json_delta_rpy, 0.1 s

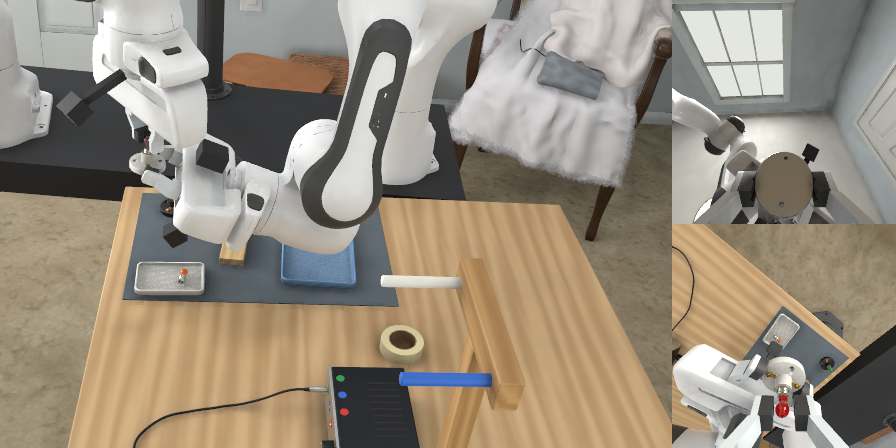R 472 -5 242, 0 0 -100, -74 -67 0, 16. L 473 2 202, 12 -92 38, 99 13 1, 44. Camera 1365 170 784, -81 7 -59, 0 99 11

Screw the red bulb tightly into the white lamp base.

{"right": {"position": {"x": 0.0, "y": 0.1, "z": 0.0}, "rotation": {"roll": 0.0, "pitch": 0.0, "yaw": 12.6}}, "left": {"grip": 0.42}}
